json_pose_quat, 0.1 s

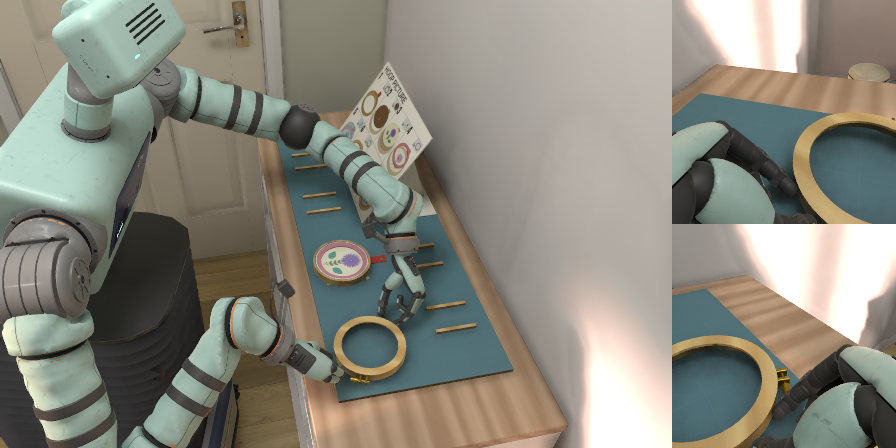R 495 -155 32, 38 52 -77, 72 -69 -11, 10, tips 13 24 105, 12 56 106, 5 37 63. L 591 -51 31, -46 -44 -77, -79 59 13, 9, tips 12 -23 104, 12 -55 106, 5 -37 62. Base. Camera 508 -733 884, -2 73 -68, 100 4 1
{"right": {"position": [0.495, -0.155, 0.032], "rotation": [0.179, -0.873, -0.351, -0.287], "gripper": 0.010, "thumb": [0.013, 0.024, 0.105], "index": [0.012, 0.056, 0.106], "middle": [0.005, 0.037, 0.063]}, "left": {"position": [0.591, -0.051, 0.031], "rotation": [0.323, 0.442, -0.832, 0.091], "gripper": 0.009, "thumb": [0.012, -0.023, 0.104], "index": [0.012, -0.055, 0.106], "middle": [0.005, -0.037, 0.062]}, "base": [0.000, 0.000, 0.000]}

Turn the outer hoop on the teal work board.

{"right": {"position": [0.501, -0.161, 0.032], "rotation": [0.198, -0.845, -0.412, -0.278], "gripper": 0.009, "index": [0.013, 0.054, 0.105], "middle": [0.005, 0.036, 0.063]}, "left": {"position": [0.580, -0.049, 0.031], "rotation": [0.323, 0.487, -0.804, 0.111], "gripper": 0.008, "thumb": [0.012, -0.023, 0.105], "index": [0.013, -0.052, 0.105]}}
